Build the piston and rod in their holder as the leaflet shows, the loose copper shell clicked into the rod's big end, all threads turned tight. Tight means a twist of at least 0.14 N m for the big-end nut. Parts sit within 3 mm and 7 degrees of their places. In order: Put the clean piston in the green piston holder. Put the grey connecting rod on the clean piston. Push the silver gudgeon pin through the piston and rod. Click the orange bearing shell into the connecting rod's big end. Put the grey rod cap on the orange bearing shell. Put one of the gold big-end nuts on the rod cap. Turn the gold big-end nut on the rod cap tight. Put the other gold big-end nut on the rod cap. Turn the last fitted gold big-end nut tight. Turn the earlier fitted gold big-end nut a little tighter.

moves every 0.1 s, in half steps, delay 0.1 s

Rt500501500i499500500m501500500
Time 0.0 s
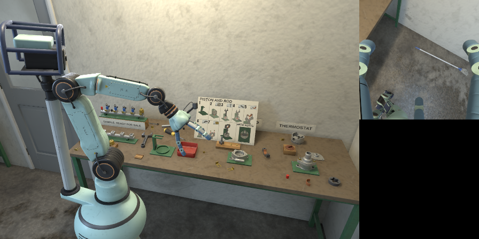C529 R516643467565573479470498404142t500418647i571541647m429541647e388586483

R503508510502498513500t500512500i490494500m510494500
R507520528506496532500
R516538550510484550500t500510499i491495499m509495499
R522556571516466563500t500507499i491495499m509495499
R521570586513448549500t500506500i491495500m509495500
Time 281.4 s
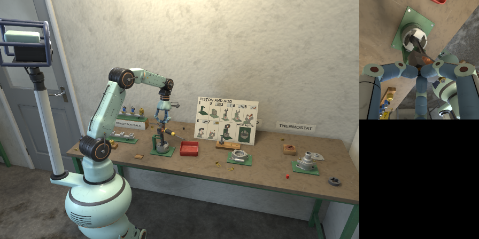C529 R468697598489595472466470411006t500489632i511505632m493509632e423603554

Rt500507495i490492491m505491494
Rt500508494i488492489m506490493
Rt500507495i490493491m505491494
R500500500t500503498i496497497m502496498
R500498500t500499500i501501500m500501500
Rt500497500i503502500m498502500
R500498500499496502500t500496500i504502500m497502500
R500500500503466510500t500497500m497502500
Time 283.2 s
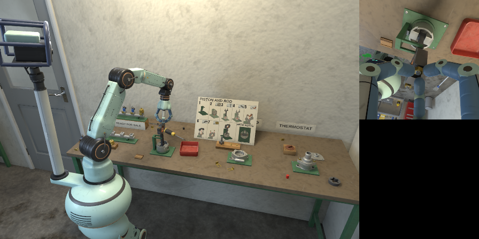C529 R468697598489595472593500463016t500484633i514508633m487508632e423603553

R500500500512402527500
R500500500511402529500
R500500500511402529500
R502500501513400530500
R500500500513400530500
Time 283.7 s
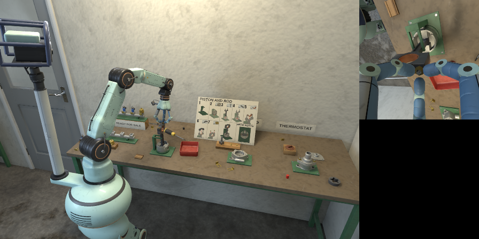C529 R468697598489595472581524553016t500484633i514508633m487508632e423603553

R500500500511400529500
R500500500511402529500
R500500500511402529500
R500500500512402527500
R500500500512402527500
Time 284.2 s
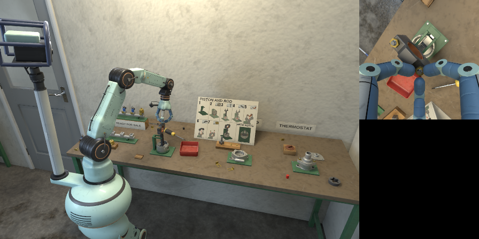C529 R468697598488595472496528596016t500484633i514508633m487508632e423603554

R500500500511400529500
R500500500511402529500
R500500500513402530500
R500500500513400530500
R500500500512400527500
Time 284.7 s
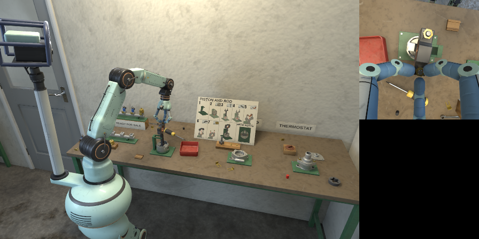C529 R468697598488595472416505554016t500484633i514508633m487508632e423603554

R500500500512400527500
R500500500511400529500
R500500500511400529500
R500500500512404527500
R500502500509436518500
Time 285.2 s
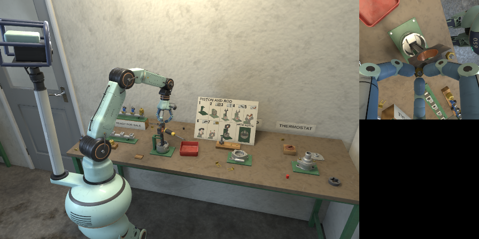C529 R468697598489595471410478462016t500484633i514508633m487508632e423603554

R500504500504474508500
hold
R500500500500500500500
hold
hold
Rt500504500i497498500m503498500
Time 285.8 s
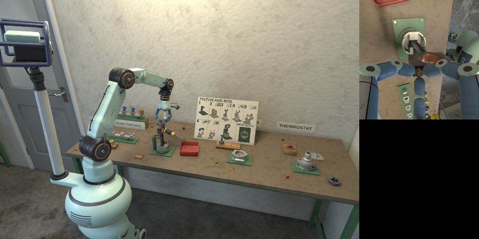C529 R468697598489595472427473437016t500484633i514508633m487508632e423603554

Rt500505500i496498500m504497500
Rt500505500i496498500m504497500
Rt500505500i495498500m499500500
Rt500501499i499499499m501499499
Rt500504496i494496495m507496495
Rt500507494i490493491m512493491
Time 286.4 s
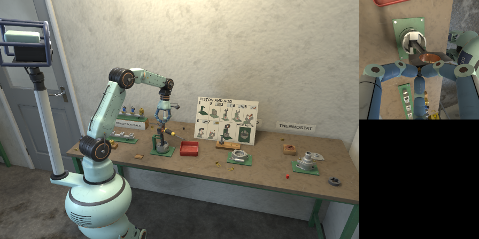C529 R468697598489595472427473437009t500489634i510507634m488507633e423603554

Rt500506495i491494493m511494493
Rm510494493
hold
hold
hold
R500500500500502500500
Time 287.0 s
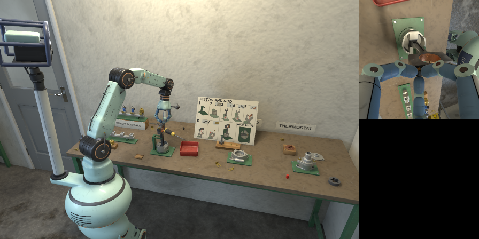C529 R468697598489595472427473437009t500488633i510506633m488507633e423603554

R500500500497534490500
R500502500491574478500
R500502500488594473500t500507496i490494492m511495493
R500502500489598471500t500508495i489494491m512494493
R503500499489598471500m512494492
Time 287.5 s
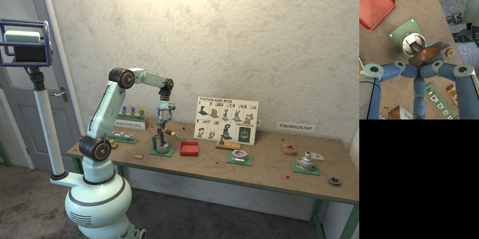C529 R468697598489595472402485488007t500489633i510505632m489506632e423603554

R501502498488598473500t500509494i488495491
R500502500487600472500m513495491
R500502500487600470500
R500502500487600470500m513495492
R500500500489598471500i486498491
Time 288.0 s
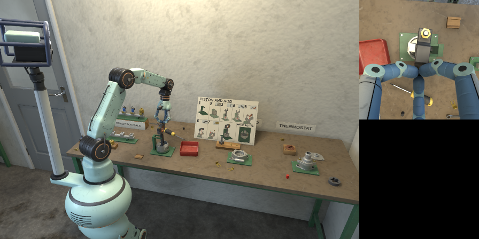C529 R468697598489595472433514573006t500490633i511503632m490505632e423603554

R500502500489598471500
R500502500489600471500
R499502502489600471500
R502502501487600470500t500506495i488497492m512493490
R502502501488598473500
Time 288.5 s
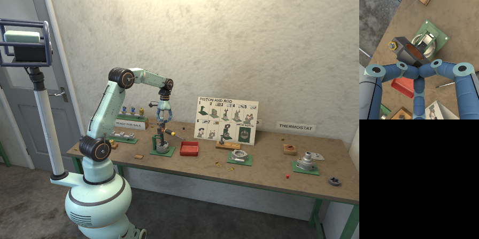C529 R468697598490595472524530593005t500491632i510502631m490506633e423603553

R500502500488600473500
R500502500487600470500
R500502500487600470500
R500502500489600471500
R502502501489598471500
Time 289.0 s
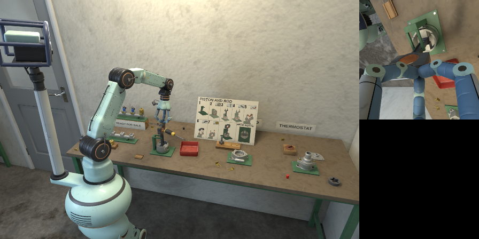C529 R468697598489595471594519529004t500491631i510502630m491506632e423603554

R502502501489598471500
R500502500489600471500
R500502500489600471500i490497494m509492492
R500502500487598472500
R500502500487600470500
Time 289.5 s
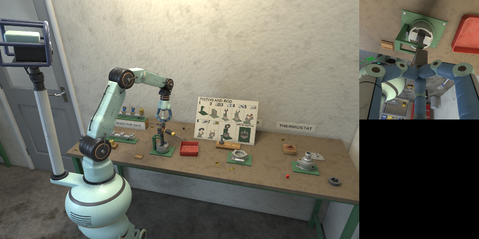C529 R468697598489595472580491440003t500491631i509502630m493507632e423603554

R501502498489600471500
R501502498489600471500m508490491
R500502500487598470500
R498502499487598470500
R501502498488596473500t500505497i489501495m508489491
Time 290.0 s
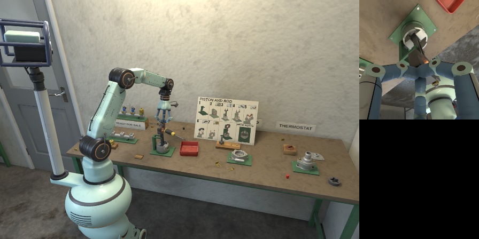C529 R468697598489595471494471405003t500492630i510499630m492507632e423603554

R501502498494566481500
R500502500496526492500
Rt500505496m508489490
Ri489503495
Rt500504497i490502496m507490492
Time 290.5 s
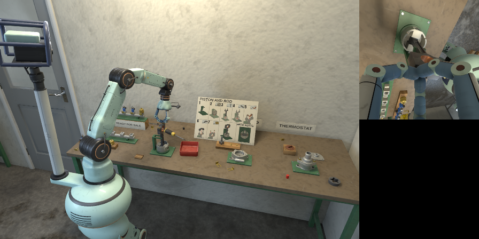C529 R468697598489595471455470416002t500492630i509499630m492506632e423603554

R501500498t500502499i496501499m503496497
Rt500499500i501500500m500501500
R499500497502500501500t500497500i502501500m498502500
R498500499502498501500t500495500i504502500m496503500
R500498500505466510500i503503501m496502501
R502500501510426520500t500496501i502504501
R500500500512406527500t500498502i501505502m498500501
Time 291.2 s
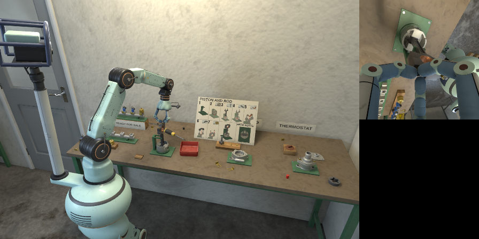C529 R468697598489595472465470411010t500487630i513501630m489509632e423603553

R500500500511402529500t500498502i501505502
R500500500512402527500
R500500500512402527500
R500500500511400529500i500501500
R500500500513400530500i500501500m499500500
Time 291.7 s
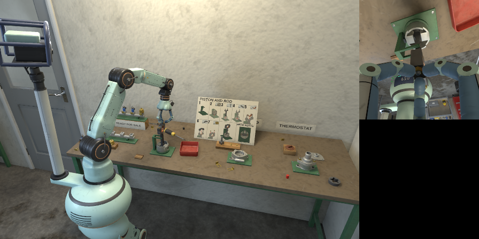C529 R468697598489595472556482419015t500485632i514507632m487508633e423603553

R500500500513400530500
R500500500511402529500
R500500500511402529500
R500500500511402529500
R500500500511400529500
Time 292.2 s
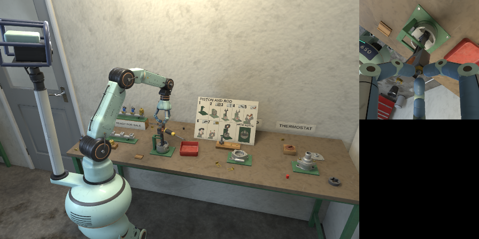C529 R468697598489595472599511499015t500485632i514508632m486508633e423603554

R500500500513400530500
R500500500513402528500
R500500500512400527500
R499500502511400529500
R499500502511402529500
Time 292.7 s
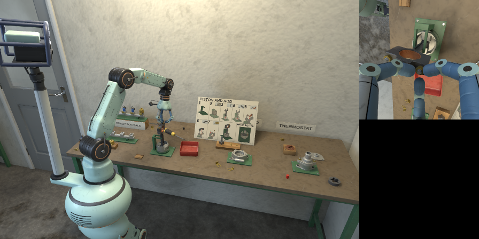C529 R468697598489595472553529580015t500485632i514508632m486508633e423603553

R500500500511402529500
R501500498512402527500
R500500500511400529500
R500500500511402529500
R500500500511402529500
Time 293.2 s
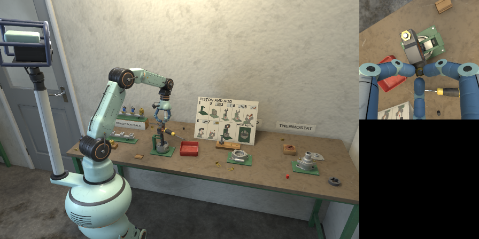C529 R468697598489595472459522589015t500485632i514508632m486508633e423603554

R500500500513400528500
R500500500513400528500
R500500500511402529500
R500500500511402529500
R500500500512402527500
